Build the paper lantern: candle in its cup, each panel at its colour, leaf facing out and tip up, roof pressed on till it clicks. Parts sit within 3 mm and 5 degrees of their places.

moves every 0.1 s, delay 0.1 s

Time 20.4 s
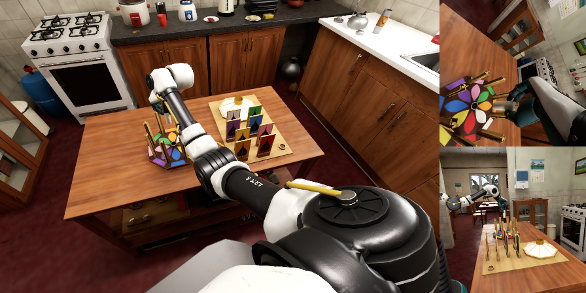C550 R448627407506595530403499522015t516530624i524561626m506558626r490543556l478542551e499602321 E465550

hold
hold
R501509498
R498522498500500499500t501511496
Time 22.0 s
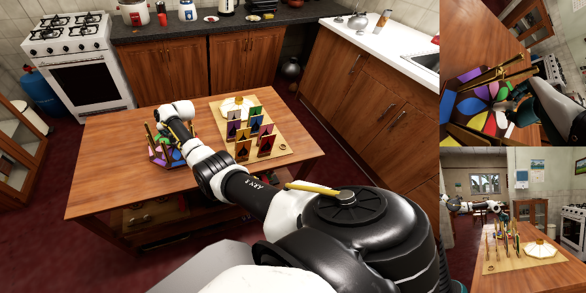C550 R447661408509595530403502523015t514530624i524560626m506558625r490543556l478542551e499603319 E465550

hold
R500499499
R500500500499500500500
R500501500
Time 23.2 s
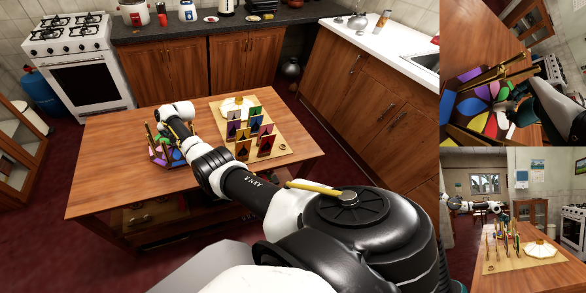C550 R447663408509595529403502522014t514531624i524561626m506558625r490543556l478542551e498601321 E465550

hold
hold
hold
R500496498t502510497i498492497m500496498
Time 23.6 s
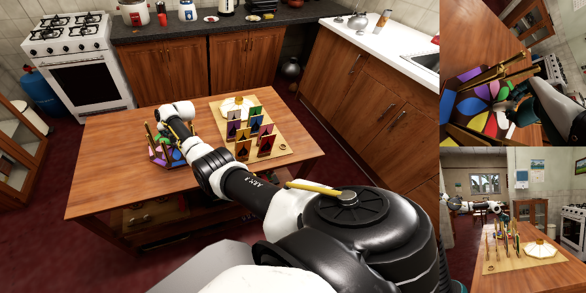C550 R447663408509595529403502523014t515531624i524560626m506558626r490543556l478542551e498601320 E465550

R500493498
hold
hold
hold
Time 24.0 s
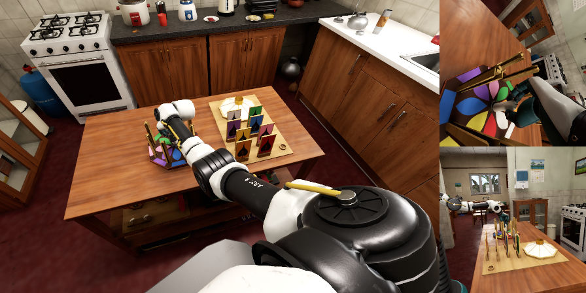C550 R447662408509595529403502522014t515530624i524560626m506558625r490543556l478542551e499602320 E465550

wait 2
R500498499500500504500
R501498499500500507500
R502498498500500505500
R500497498500500503500
hold
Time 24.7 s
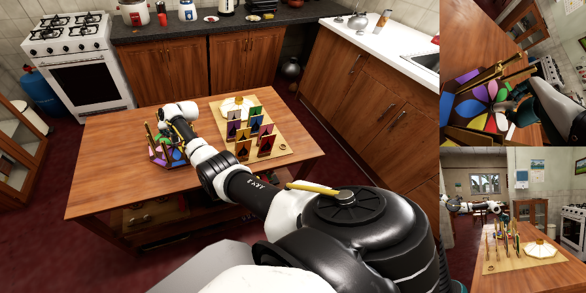C550 R447661408503596529403496523014t515530624i524560626m506558625r490543556l478542551e501604319 E465550

hold
hold
R500500499
R500502498
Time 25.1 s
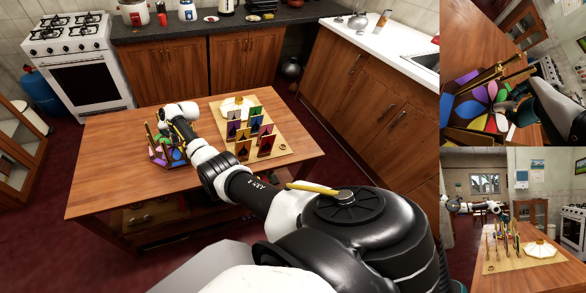C550 R447662408502596529403495523014t515530624i524560626m506558625r490543556l478542551e501604319 E465550

R500503498
R500503498
R500503499
R500503498
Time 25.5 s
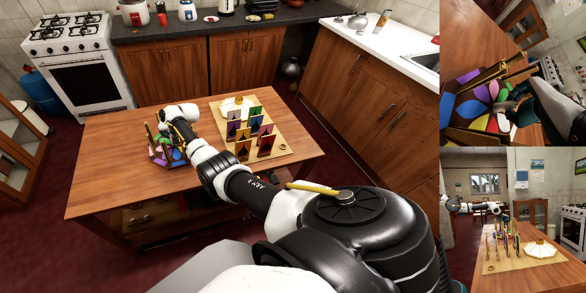C550 R447663408502596529403495523014t515530624i524560626m506558625r490543556l478542551e501604319 E465550

R500504498
R500504498
R500504498t502513497
R500504498t502515496i498491497m500496498
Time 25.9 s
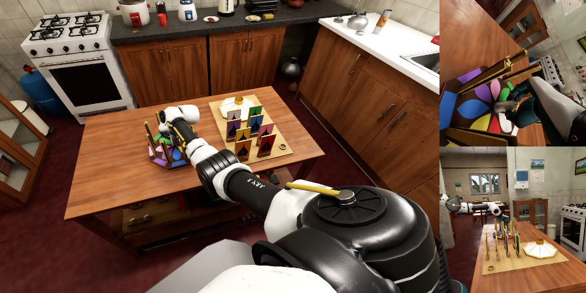C550 R447665408502596529403495523014t514530624i524560626m506558625r490543556l478542551e501603320 E465550

R500503498t503516495i498490497m500495498
hold
hold
R500500498t501508498i499495498m500497499
Rt500499500i500499500m500499500
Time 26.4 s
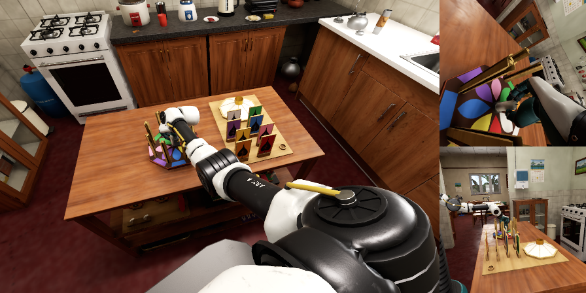C550 R446666408501596529403495523015t514530624i524561626m506558625r490543556l478542551e500603320 E465550

R500499498t500498500i500502500m500502500
R500497498t500496500i500504500m500504500
R500492498t501490500i500513499m500514499r500499502l500499501
R500484498t501489500i500513499m500516499r500498506l501497503
R500474498t501495501i500508500m500511500r500499504l500499504
R500466498m500503500r500497504l500499503
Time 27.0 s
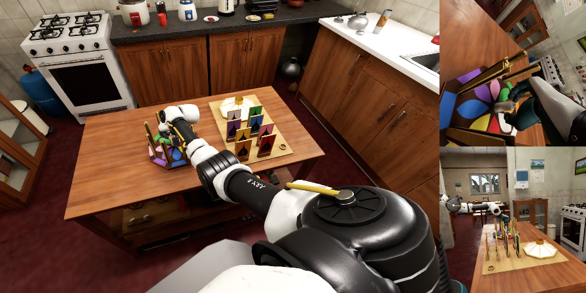C550 R447663408502596529403495523035t514521624i524572625m506570625r490542558l478540552e501604319 E465550

R500457499r500499505l500501504
R501452499t500501500m500499501l501499504
R505453500500502499500l501499504
R511458500500505499500r500500502
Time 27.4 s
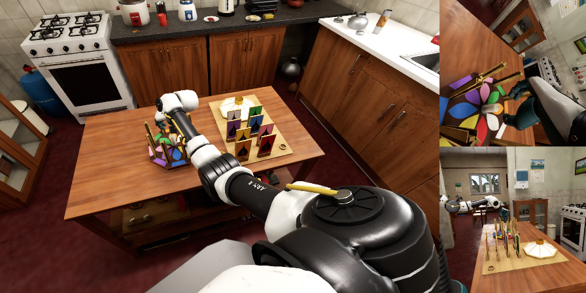C550 R447647408502596529403495523039t515520625i524574626m506574625r490540564l478540557e502605319 E465550

R523471500500510499500
R535484500501514499500r500500501
R543494499501516498500
R546498499502517498500
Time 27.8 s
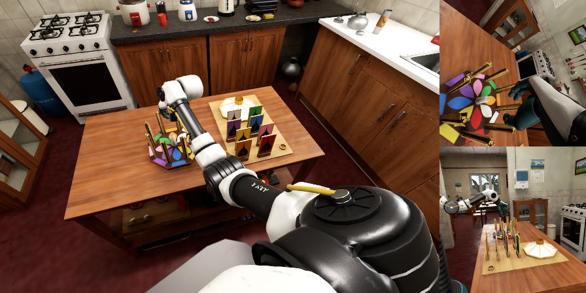C550 R457635408507596529407496536038t515520625i524574626m506574626r490540566l479539559e506608318 E465550

R546500498502518498500
R547499498502519498500
R547498497502519498500
R547499496502518498500
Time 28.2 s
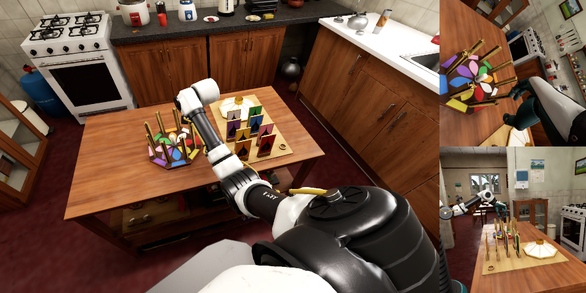C550 R477635408517594528419497559038t515520625i524574626m506574626r490540566l479539559e517616313 E465550

R548499496502518497500
R549499495502519497500
R548498495503519498500
R547498494503518498500
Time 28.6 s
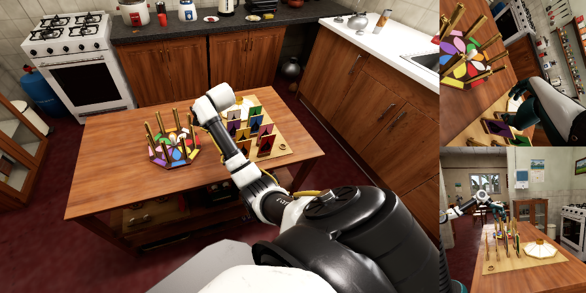C550 R498635407527593525438497579038t515520625i524574626m506574626r490540566l479539559e530621310 E465550

R546498494502518498500
R545499494502518498500
R540498495503516498500
R532498495502512498500
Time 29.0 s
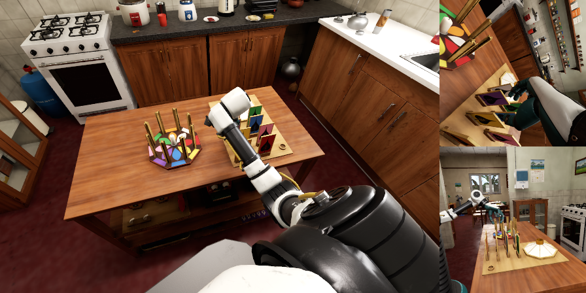C550 R519635404535592520462495592038t515520625i524574626m506574626r490540566l479539559e544622307 E465550

R517498497501507498500
R505499498
hold
hold
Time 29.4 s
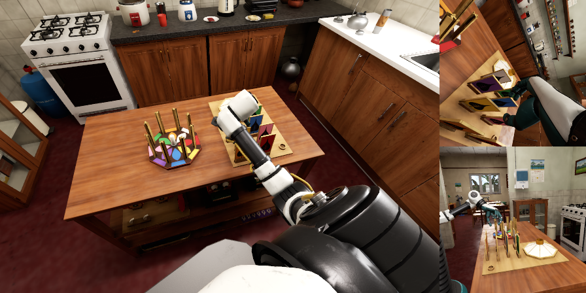C550 R527635403539590517473493596038t515520625i524574626m506574626r490540566l479539559e550621306 E465550

hold
hold
hold
R499498500
hold
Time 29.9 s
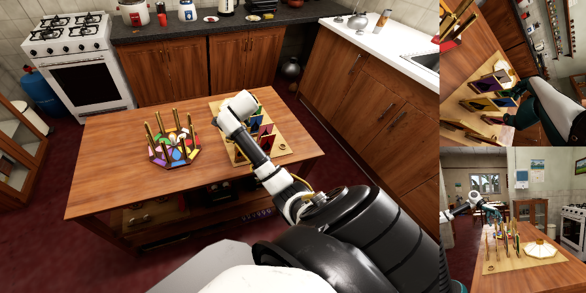C550 R528635403539590517473494596038t515520625i524574626m506574626r490540566l479539559e550621306 E465550

hold
hold
R500511499t500505500i500494500m500494500
R501523500
R501527500t500505500i500494500m500494500
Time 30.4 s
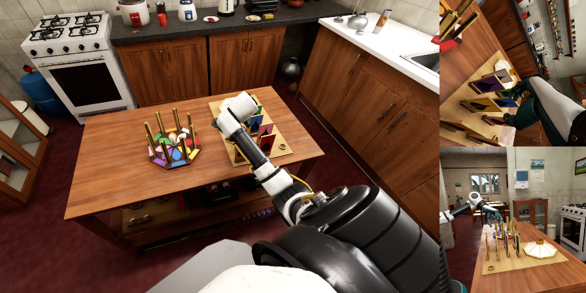C550 R528638404539590517473494596033t515523625i524571626m506571626r490540566l479539559e550621306 E465550

R500526499t500501499i500498499m500498499
R499522499t500506499i499496499m500496499r500500499l500500499
R499516499t500502500i500499500m500499500r500501500l500501500
R499508499t500505499i500497500m500497499r500500499
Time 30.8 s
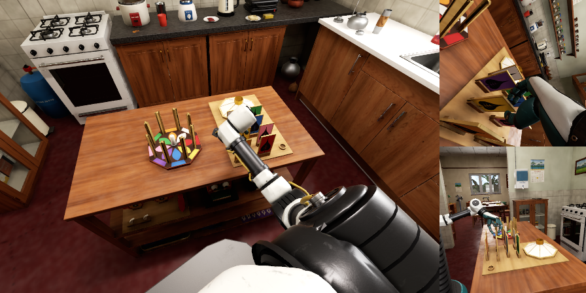C550 R528649404539590517473494596023t515528624i524566625m506566625r490540566l479539559e549624302 E465550

Rt501510498i499494499m500495498r500500497l500501498
Rt500499500i500501500m500501500r500500501l500499500
Rt500496501r500500501l500499501
Rt499499502i501498501m500498502
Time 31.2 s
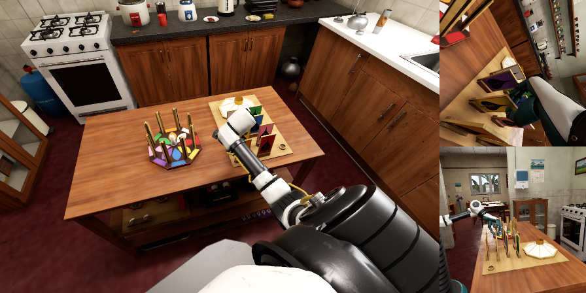C550 R528651404539590517473493596016t515532623i523563625m506564624r490540565l478539558e549624302 E465550

Rt500502501i500496501m500496501
Rt500505500i500495500m500495500
Rt500506500i500494500m500494500
Ri500493500m500494500
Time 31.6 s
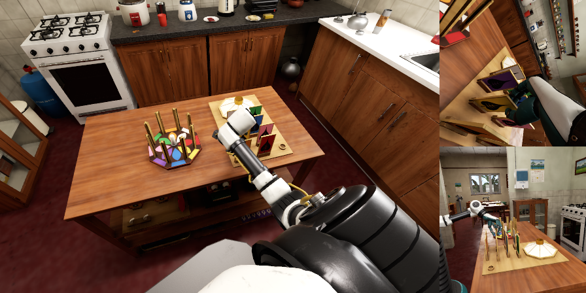C550 R528650404539590517473494596013t515533624i524560626m506560626r490540566l478539560e549624302 E465550

Rt500504500i500494500m500494500
Rt500505500i500493500m500494500
Rt500502499i500496499m500497499
Rt501507498i499496498m500497498l501500499
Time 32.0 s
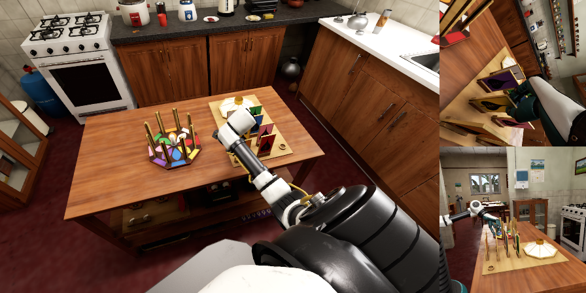C550 R528650404539590517473493596002t515537625i524554626m506554626r490540566l478539560e549624302 E465550

Rt501514495i498494497m500495496r500500497l501500497
R500497499t502519493i498493497m500493496
R500487499i498492497r500500497l501500497
R499474499i498491496m499492496r500500497l501501497
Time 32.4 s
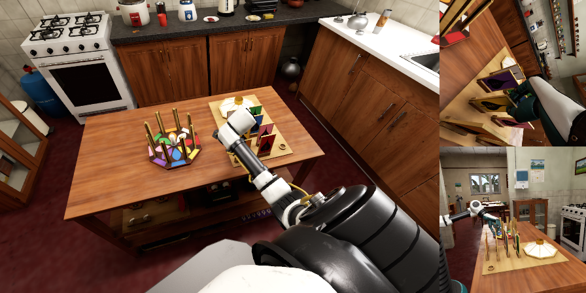C550 R528650404539590517473494596000t515538624i524553626m507554625r490540563l479539557e549624302 E465550

R499461499
R499451499r500500497l500500498
R499446499i497492497r500500497l500500498
R499444499500500500500
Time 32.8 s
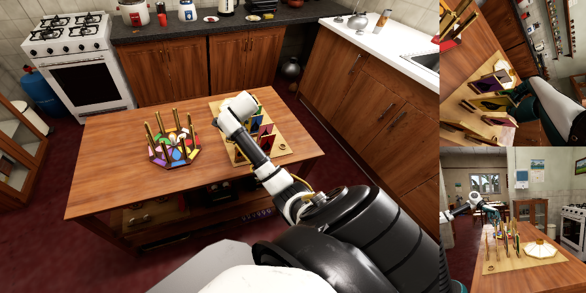C550 R528633404539590518473493596000t515538624i525553625m506554625r490540560l479539554e550621306 E465550

R495448498500498500500
R489454498500496500500i498491496r499501498l500501499
R478467497500492500500
R467481496500487501500
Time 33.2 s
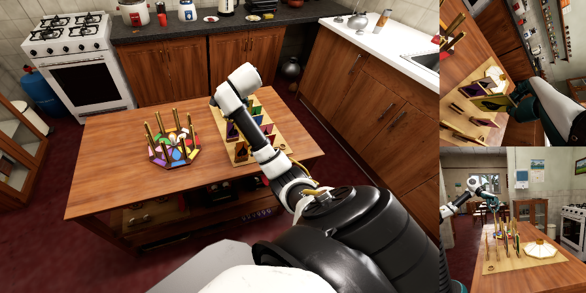C550 R525612404538590519469493595000t515538624i524553625m506554625r490540558l479540552e548616315 E465550

R458491495500483501500i498491497r500501499l500501499
R453496494500482500500
R451499494500481500500
R451499494500481501500r500502499
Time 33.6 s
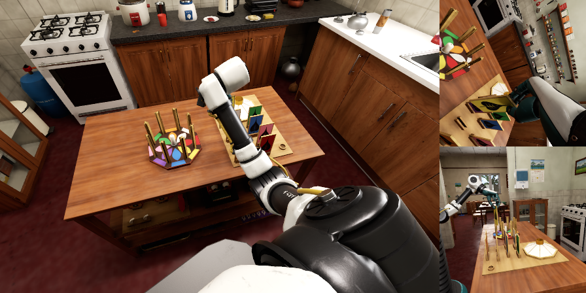C550 R506610402532591528446493584000t515538624i524553626m506554625r490541557l478541551e534617316 E465550

R451499493500481501500
R451498492501481500500
R452498492501481500500
R453498492501481501500
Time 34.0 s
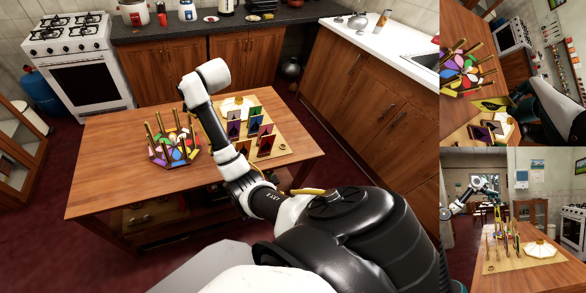C550 R485610400522590536425493565000t515538624i524553626m506554625r490543556l478541551e519617313 E465550

R459498493501484501500
R466499494500487500500
R481498496500492500500
R494498497
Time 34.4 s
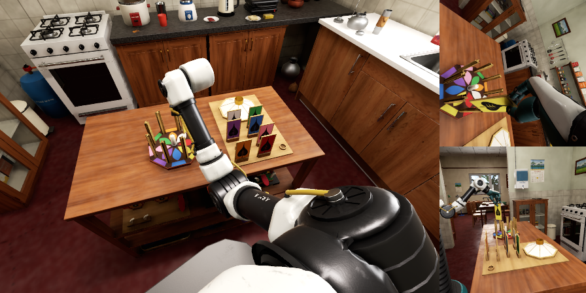C550 R468610398514590540412492547000t515538624i524553626m506554625r490543556l478541551e508614312 E465550

hold
hold
hold
hold
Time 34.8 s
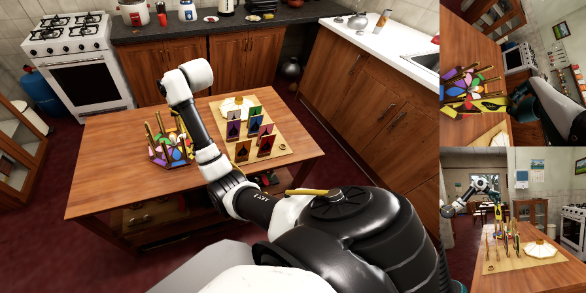C550 R468610398513590541412492546000t515538624i524553626m506554625r490543556l478541551e507614312 E465550

R499500499
R500502499499501501500
R500503499
R500503499
R500504498
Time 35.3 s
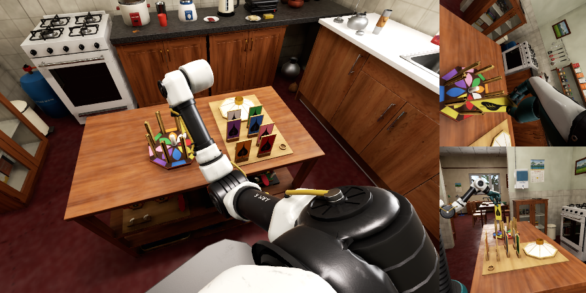C550 R468611398513591540412492547000t515538624i524553626m506554625r490543556l478541551e508614311 E465550

R500504498499501500500
R500503499
R499503499500500500500
R500504498
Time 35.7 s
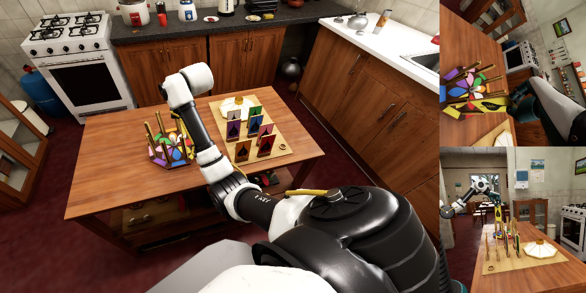C550 R468613399513591539413492548000t515538624i524553626m506554625r490543556l478541551e508615311 E465550

R500504498
R500502499
hold
hold
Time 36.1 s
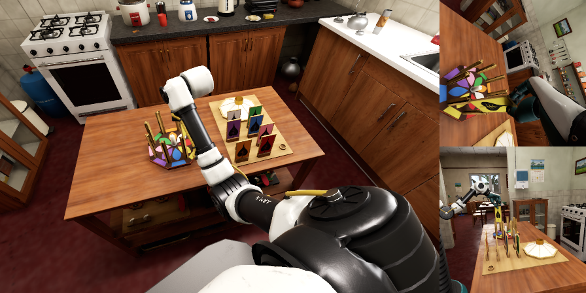C550 R468616399513591539412492548000t515538624i524553626m506554625r490543556l478541551e509616310 E465550

hold
R499510498
R499523498t503517493i497490496m500493497
R500533498
R500537499
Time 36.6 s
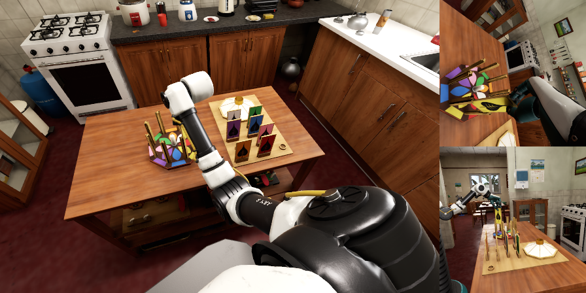C550 R468621398513591539412492548000t515538624i524553626m506554625r490543556l478541551e510618308 E465550

R500541499
R500540499
R500536499
R499530499
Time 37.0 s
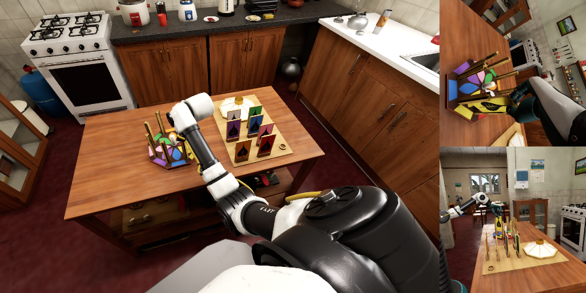C550 R468638399513591539412492548000t515539624i524553626m507554625r490543556l478541551e514622303 E465550

R499521498
R500512498
R500505499
hold
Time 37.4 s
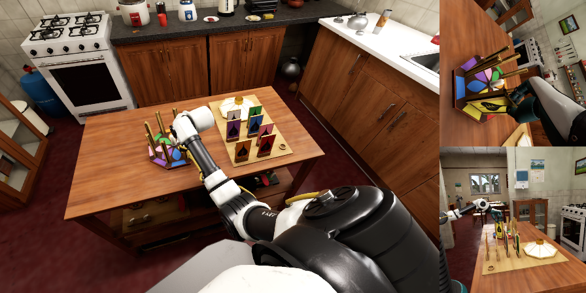C550 R468649399513591539412492548000t515538624i524553626m506554625r490543556l478541551e515624300 E465550

hold
R500500499t502509497i499495498m500496498
Rt500499500i500499500m500499500
R500499499t500498500i500502500m500502500
R500498499t500496500i500504500m500505500
R500492499t500491500i500513501m500512500r500499502l500499501
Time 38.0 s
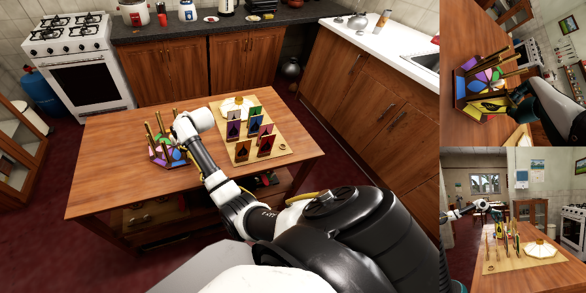C550 R468649399513591539412492547003t515536624i524553626m507554625r490543556l478541551e515624300 E465550

R500484499t500490500i500513500r500497503l501497503
R501477499t500495500i500509499r500498506l500498505
R503473500499501501500i500503499r500499504l500499503
R509473504498503502500l500500502
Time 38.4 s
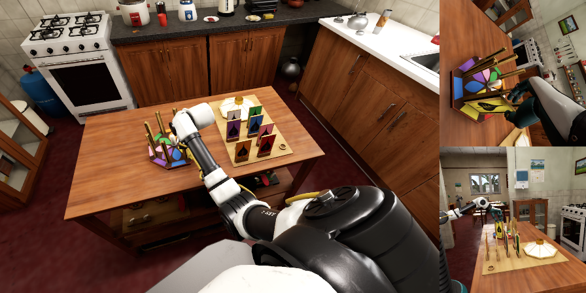C550 R468644399513591539412492547024t515527624i524566626m507565625r490540559l479539554e515623301 E465550

R518476509496505504500r500500502l501500502
R529486515494507507500i500499500
R537493519492509509500r500500502
R542498520491511510500r500500502l500500502
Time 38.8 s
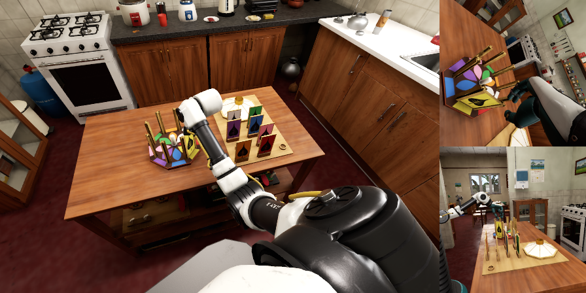C550 R476635403509594533416489554023t515528624i524566625m507566625r490541563l479539557e522621308 E465550

R543499519491511511500r500500502
R544499518491511511500r500500502l500500502
R543499517491511510500
R543499517491511510500
